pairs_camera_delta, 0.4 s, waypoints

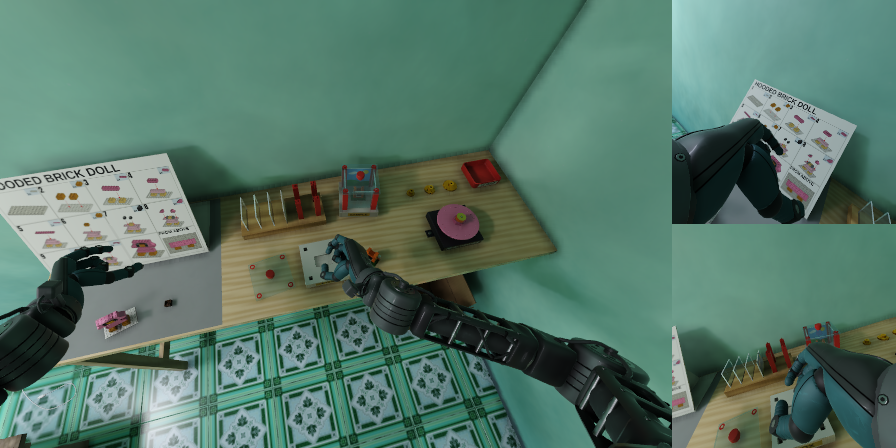R -27 85 640, -73 20 66, 21 -85 49, 13, tips 18 27 106, 18 67 108, 7 43 74, -10 40 66. L -440 70 557, 34 -23 91, 89 39 -24, 47, tips 15 -4 123, 15 -89 124, 6 -44 74, -10 -40 66. Base. Head -13 60. Camera 1517, 0 -50 -87

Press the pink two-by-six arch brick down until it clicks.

done
